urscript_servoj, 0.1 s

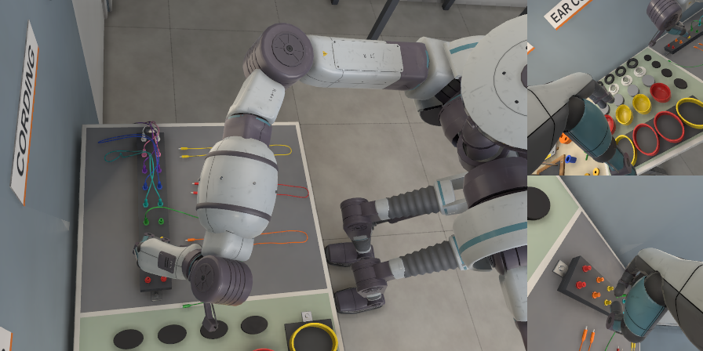R joints 136 -1 -107 80 -116 106 -102, 792 106 66, -12 -55 -82, 97 -23 1, 2, tips 24 42 133, 27 75 135, 9 54 93. L joints 5 69 76 133 89 -100 22, 435 518 252, 0 0 -100, -100 0 0, 119, tips 21 14 152, 30 -130 154, 6 -130 154. Torso joints 281. Base. Camera 805 437 1068, -22 -44 -87, -98 11 19
servoj([2.3770, -0.0099, -1.8624, 1.3911, -2.0227, 1.8551, -1.7766]) # right
rq_move(251) # right
set_thumb([0.024, 0.042, 0.133]) # right
set_index([0.027, 0.075, 0.135]) # right
set_middle([0.009, 0.054, 0.093]) # right
servoj([0.0800, 1.2000, 1.3335, 2.3150, 1.5490, -1.7446, 0.3871]) # left
rq_move(0) # left
set_thumb([0.021, 0.014, 0.152]) # left
set_index([0.030, -0.130, 0.154]) # left
set_middle([0.006, -0.130, 0.154]) # left
set_torso([0.281])
set_base([0.000, 0.000, 0.0000])

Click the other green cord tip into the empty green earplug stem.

servoj([2.3993, -0.0146, -1.8516, 1.3889, -1.8685, 1.8344, -1.4051]) # right
set_index([0.026, 0.075, 0.135]) # right
servoj([0.0808, 1.1994, 1.3351, 2.3144, 1.5504, -1.7456, 0.3865]) # left
set_base([0.000, 0.000, 0.0001])
